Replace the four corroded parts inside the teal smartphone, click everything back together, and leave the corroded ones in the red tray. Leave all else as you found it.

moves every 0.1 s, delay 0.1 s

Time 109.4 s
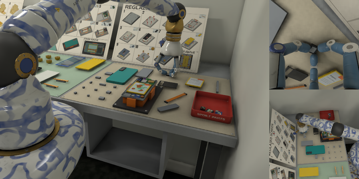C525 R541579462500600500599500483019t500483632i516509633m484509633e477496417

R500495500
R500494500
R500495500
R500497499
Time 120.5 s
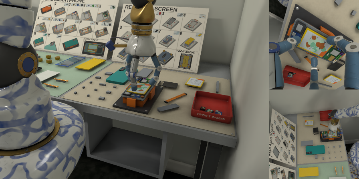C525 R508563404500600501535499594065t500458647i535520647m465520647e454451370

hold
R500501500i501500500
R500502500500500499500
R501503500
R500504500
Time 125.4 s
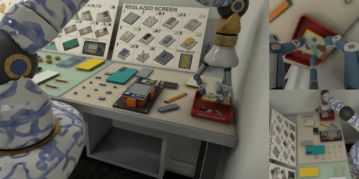C525 R566568396501600499593499464053t500468645i532516647m468516647e489479395

R499504501498499499500
R499505502499499499500
R500505501
R500505500
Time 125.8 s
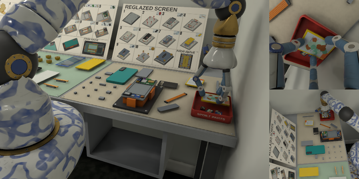C525 R566569397502600498594497466053t500468645i532516647m468516647e488479396

R500505500
R500505500
R500505500
R500504500
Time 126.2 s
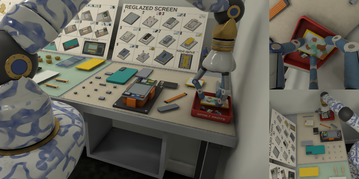C525 R566572397502600498594497466053t500468645i532516647m468516647e489480397

R500503500
R500502500
R500502500
R500502500t500503499i490496497m511497497
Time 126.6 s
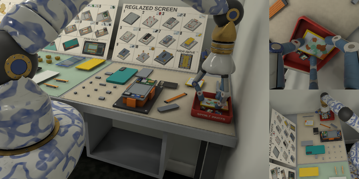C525 R566573397502600498594497466053t500468645i532516647m468516647e489481397

Rt500499500i495499498m505500498
R500500500t500494501i500502500m500503500
Rt500493501i502503500m498504500
Ri503504500m499504500
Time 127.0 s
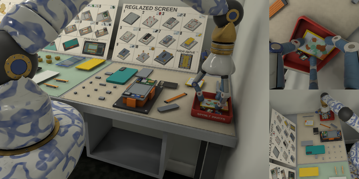C525 R566573397502600498594497466054t500467646i532516646m467516646e489481397

Rm499503500
Rm499501500
Ri503502501
Ri504502501m500499500
R500498500
R500496500
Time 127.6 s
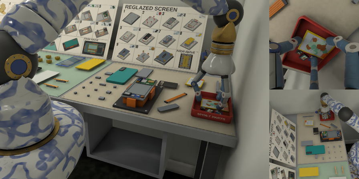C525 R566573397502600498594497466061t500461646i533520646m466520647e489481397

R500494500
R500492500i501500500
R500494500i499499500
hold
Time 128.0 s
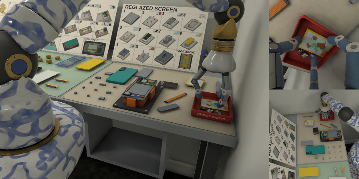C525 R566571397502600498594497466063t500461646i536521647m466519647e489480396

Ri498499500
hold
R500499501t500497500i501500500m498501500
R500496504500496500500i502501500m498502500
R499492509500491500500
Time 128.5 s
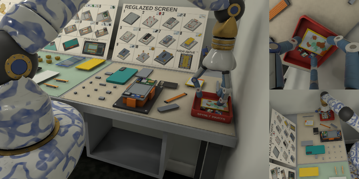C525 R566570397502600498594497467064t500460646i535520647m466520647e488480396

R498491520501480500500
R498492531501468501500
R497494540500459501500
R497496545500453501500
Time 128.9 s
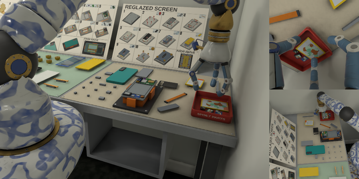C525 R565566408502600499600498504067t500458646i536521647m464521647e488479396

R497499547501450501500
R497502547501451501500e507514508
R497505543500457501500e507517510
R497507537500464501500e508518509
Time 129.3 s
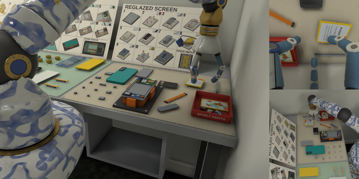C525 R564566428501600500571500571067t500458646i536521647m464521647e490483398

R498508525501476501500
R499508515501487500500
R500505507
hold
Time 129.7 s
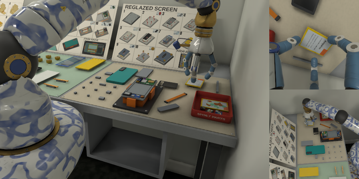C525 R563570438500600500545500589067t500458646i536521647m464521647e493489402

R500500500500500500500
hold
hold
R500502499
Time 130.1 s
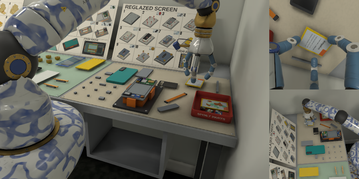C525 R563570439500600500544500590067t500458646i536521647m464521647e493490402

R500504499501500500500
R500505500
R500505500
R500505500
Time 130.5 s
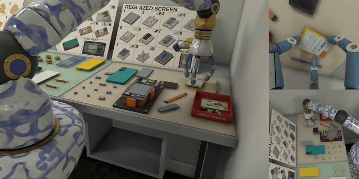C525 R563572438500600501544499590067t500458646i536521647m464521647e493490402

R500503500
R500502500
hold
Rt500505500i495497500m504497500
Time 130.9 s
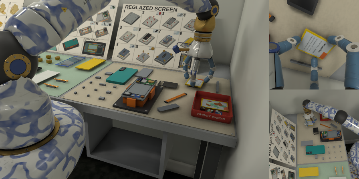C525 R563573439500600501544499590067t500458646i536521647m464521647e493491402

Rt500511500i490494500m509494500
Rt500511500i490494500m510494500
Rt500503500i495497499m505497499
R500501499t500503499i491496497m509496497
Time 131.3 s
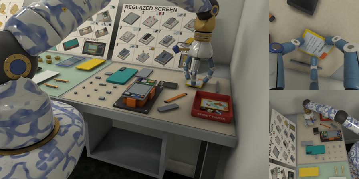C525 R563573439500600501544499590055t500466647i532518648m468518647e493491402

Rt500506497i488494495m512494495
Rm512494496
hold
R500499500
R500498500
R500497500
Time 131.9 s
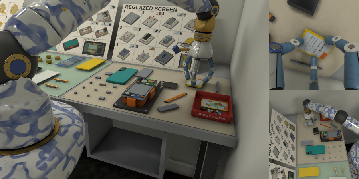C525 R563573438500600501544499590055t500466646i532517647m468517646e493490402

R500495500
R500494500
R500494500
R500496500
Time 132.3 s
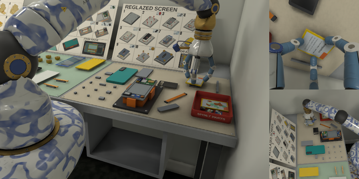C525 R563572438500600501544499590054t500467646i532517646m468517646e493490402

R500498500
hold
hold
R496494498
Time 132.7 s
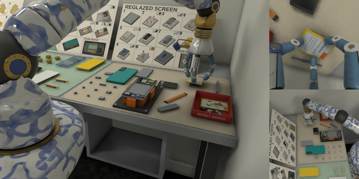C525 R563571438500600501544499590054t500467646i532517646m468517646e493490401

R491488495500499500500
R480485488
R469486481500498500500
R459488474500497500500
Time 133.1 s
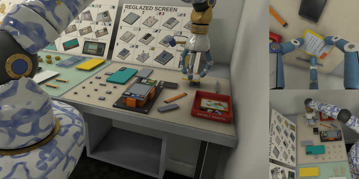C525 R557566435501600501543499590054t500467645i532516646m468517646e488483400

R452491470500497500500t500505499
R448493468500497500500
R446495467499497501500e461466472
R447497467499497501500e464472470
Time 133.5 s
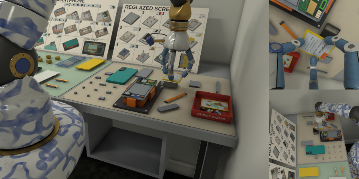C525 R535562421502600502539497592053t500468645i532516646m467517646e472464390

R449499468499497501500e469475467
R455501471499497501500
R463503476
R474504484499499501500
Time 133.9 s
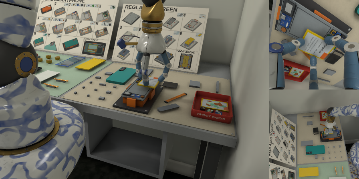C525 R514563408502600503535497594053t500468645i532516646m467516646e458453376

R484504490
R492503496
R498501499
hold
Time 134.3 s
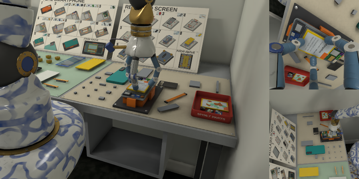C525 R508564405501600502535498594053t500468645i532516646m467516646e454450370

hold
R500500499
R499502499499499499500
R499503499
R500502500500500499500
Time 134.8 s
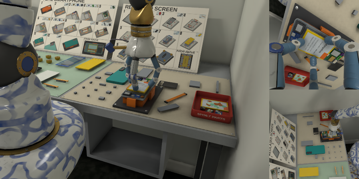C525 R508565404501600501534498594053t500468645i532516646m467516646e454450370

R501502500
R500502500
R500502500
hold
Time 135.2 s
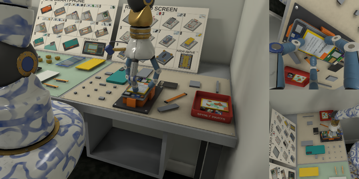C525 R508566404502600501534498594053t500468645i532515646m467516646e454450371

R500501500
R500502500
hold
R500500500
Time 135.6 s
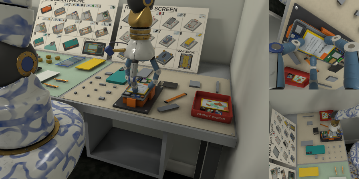C525 R508566404502600501534498594053t500468645i532515646m467516646e454451371

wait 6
Rt500503499i490497498m511497497
Rt500498500i495500499m505500499
Rt500493501i501504500m500503500
Rt500492501i503505500m498504500
Ri503506501m498504500
Rm498503500
R500498500i501501500m499501500
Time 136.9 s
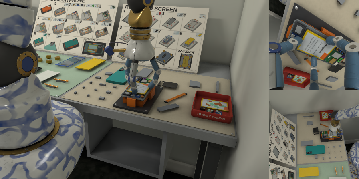C525 R508566404502600501534498594061t500461646i534519646m466519646e454451371

R500495500
R500492500i500499500
R500488500
R500490500
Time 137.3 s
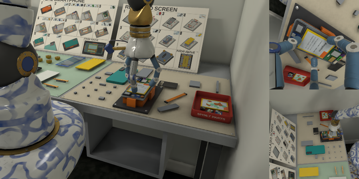C525 R508564404502600501534498594063t500460646i534520646m466520646e454450369

hold
hold
hold
Rt500497501i502501501m498501501
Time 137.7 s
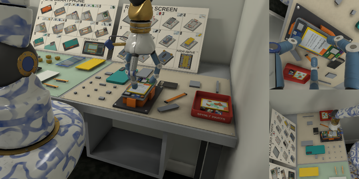C525 R508562404502600501534498594063t500460646i534520647m466520646e453450368

Rt500486503i512507503m488507503
Rt500475504i525514503m475514503
Rt500464500i532518500m468518500
Ri526515497m474515497
Rt500482496
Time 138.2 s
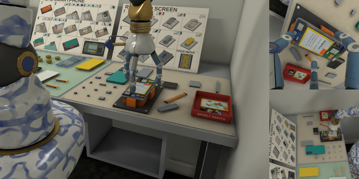C525 R508562404502600501534498594112t500436650i556532650m444532650e453450368

Rt500491498
hold
Rt500499500
Rt500502500
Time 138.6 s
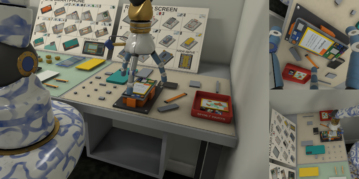C525 R508562404502600501534498594142t500417647i570540647m430541647e453450368

R500499500t500503500i498499501m502499501
Rt500506502i493496503m507496503
Rt500501500i499499501m502499501
Rt500504501i495497502m505497502
Rt500506501i492496502m508495502
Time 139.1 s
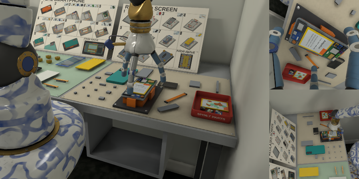C525 R508562404502600501534498594139t500422648i567538649m433539648e453450368

Rt500508502i489494503m511494503
Rt500497498i504502497m496502497
Rt500495497i509505496
R500499500t500496498i508505497m492504497
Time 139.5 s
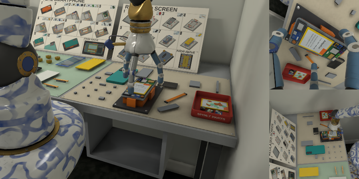C525 R508562404502600501534498594124t500427649i560534651m441534650e453450368

R500498500t500504500i497499500m503498500
R501497500500501500500t500504500i499500499m501499499
R501496500i498499499m503499499
R502496499500501500500t500503500i499499499m502499499
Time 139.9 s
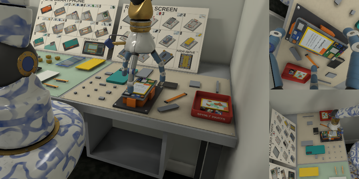C525 R508561404502600501535498594132t500426647i564537648m436537648e453449367

R502496499500502500500t500503500i497498500m503499500
R503495499500502500500i496498500m504498500
R504495499500502500500t500503500i497498500m503498500
R505496499500503500500i497498500m504498500
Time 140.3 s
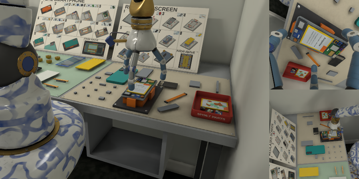C525 R509559404502600501537498593126t500429647i562536647m439536647e452449366

R506497499500503500500t500502500i497498500m504498500
R507497499501503500500t500502500i497498500m504498500
R508497498501504500500t500503500i497498500m504497500
R508498498500504500500t500503500i497498500m504497500
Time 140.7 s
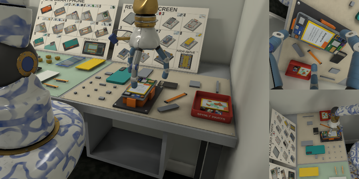C525 R512558403502600502541497591118t500432647i559534647m443533647e453449367

R508499498500504500500t500503500i496498500m504497500
R508500499500504499500t500508500m504498500
R509501498500504499500t500504500i496498500m504498500
R509501498501504500500t500507500i496498500m504498500
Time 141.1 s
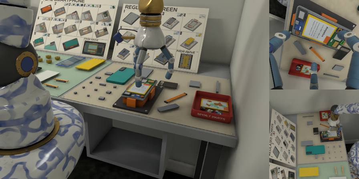C525 R515557403503600502547497588109t500436647i555532647m448530647e454450368

R509502498501504500500t500501500i496498500m504498500
R509503498500505500500t500507500i496498500m504497500
R510503498500505500500t500507500i496497500m504497500
R510504498501505499500t500508500i496498500m504497500
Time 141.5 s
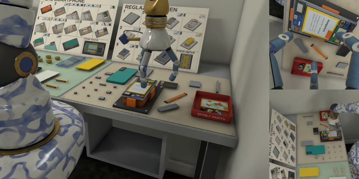C525 R519558402503600502552497585099t500442647i551530647m452528647e456451371

R508505499501504499500t500501500i496497500m505498500
R507505499500504500500t500504500i496498500m505498500
R508506499500505500500t500505500i496497500m505498500
R508507498501505500500t500508500i496498500m504497500
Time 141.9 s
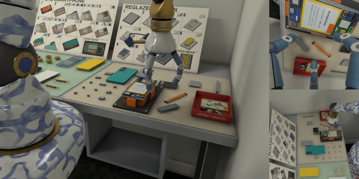C525 R523560401503600503558496581087t500448647i546527647m457525647e459452373

R507507499501504500500t500504500i496497500m504497500
R506507499501504499500t500505498i496498500m504497498
R506508499500505499500t500504496i495497500m504498497
R505508499500505500500t500505495i496498499m505498494
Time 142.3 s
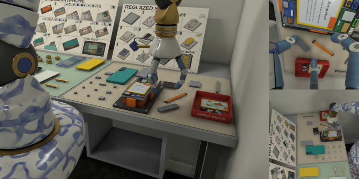C525 R526563401504600504564495577075t500455647i542524647m462522646e462454376

R505508500501504500500t500504495i495497497m504498495
R504508499501504499500t500505494i496498496m504498494
R503508499500504500500t500504495i495497494m503498495
R503508500500503500500t500504495i496498494m504498494
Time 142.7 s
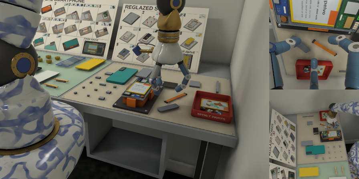C525 R529567400504600504569494572062t500462640i536521644m467519640e464455379

R503507500501503499500i496498493m503498495
R501507500501503499500i496498494m504498496
R501507500500503500500t500501499i496498494m503498498
R502507500500503500500t500506497i496497496m504498499
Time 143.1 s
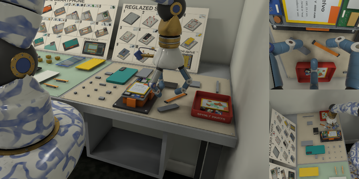C525 R530571400505600504572493569052t500466635i531518637m472516634e466457381

R501506500500503500500t500503498i496497498m503498500
R500505500500502500500t500507498i496497499m504497500
R501505500500502500500t500502499i495498500m504498500
R501505500t500507500i495498500m505497500
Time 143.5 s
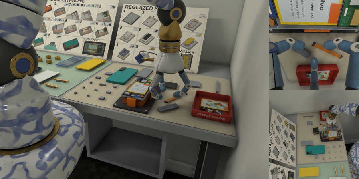C525 R530573400505600504575494566042t500470633i526515633m476514633e467458382

R500504500t500506500i495498500
R500503500i496497500m505497500
R500502500t500503500i496497500m503498500
Rt500503500i497498500
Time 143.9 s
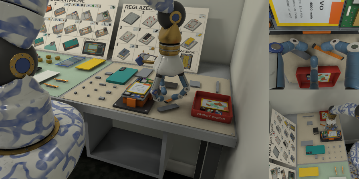C525 R530575400505600504576494565030t500477633i521512633m481511633e468459383

R500501500500501500500t500500499i498499499m502499499
Rt500503498i495497497m506497497
Rt500504500i497498500m503498500
R500500500t500501499i498499499m502499499
